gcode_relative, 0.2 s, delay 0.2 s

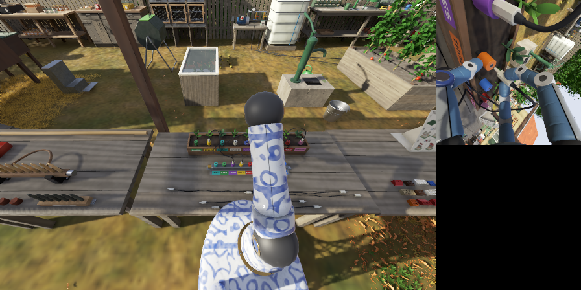R 617 -133 159, 73 -32 -60, 54 -27 80, 35, tips 0 -52 147, 11 -4 141, -12 -1 142. Base. Head 0 51. Camera 16 151 826, 63 0 -78, 0 -100 0

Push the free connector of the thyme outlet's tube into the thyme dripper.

G91 G1 X0.8 Y-1.3 Z-3.8 A0.0 B0.0 C0.0 S31.4
